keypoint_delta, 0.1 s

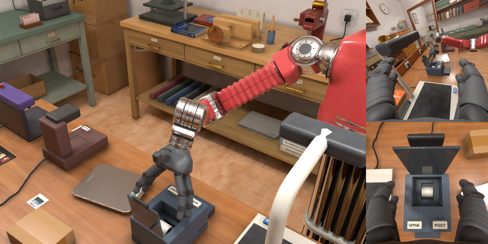R -58 675 673, -31 87 -39, -78 0 62, 126, tips 18 -74 147, 18 74 147, -18 74 147, -18 -74 147. L 394 439 571, -96 12 25, 27 31 91, 126, tips 18 74 147, 18 -74 147, -18 -74 147, -18 74 147. Camera 835, 0 54 84, 100 1 0

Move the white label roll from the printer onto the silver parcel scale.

R500500500t500510503i500495502m500494502r500505502
